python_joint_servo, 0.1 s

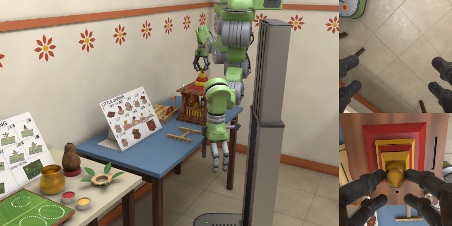R joints 78 9 77 18 133 130 -96, 182 -690 351, 0 0 -100, -87 49 0, 22, tips 19 -19 147, 18 19 147, -18 19 146, -18 -19 147. L joints 74 -25 75 63 61 -149 -88, 182 561 312, 0 1 -100, -27 96 1, 92, tips 19 54 147, 18 -54 147, -18 -54 146, -18 54 147. Torso joints 841. Base. Camera 286 1676 895, 4 -94 -34, -100 -5 0
right.servo_j([1.369, 0.158, 1.346, 0.307, 2.319, 2.272, -1.678])
right.gripper.move(0.022)
right.move_thumb(0.019, -0.019, 0.147)
right.move_index(0.018, 0.019, 0.147)
right.move_middle(-0.018, 0.019, 0.146)
right.move_ring(-0.018, -0.019, 0.147)
left.servo_j([1.298, -0.433, 1.314, 1.097, 1.061, -2.601, -1.527])
left.gripper.move(0.092)
left.move_thumb(0.019, 0.054, 0.147)
left.move_index(0.018, -0.054, 0.147)
left.move_middle(-0.018, -0.054, 0.146)
left.move_ring(-0.018, 0.054, 0.147)
torso.move(0.841)
base.move(0.000, 0.000, 0.000)

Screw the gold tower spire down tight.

right.servo_j([1.385, 0.137, 1.365, 0.307, 2.321, 2.270, -2.198])
right.move_index(0.018, 0.020, 0.147)
right.move_middle(-0.018, 0.019, 0.147)
left.servo_j([1.298, -0.432, 1.309, 1.100, 1.058, -2.597, -1.530])
torso.move(0.843)
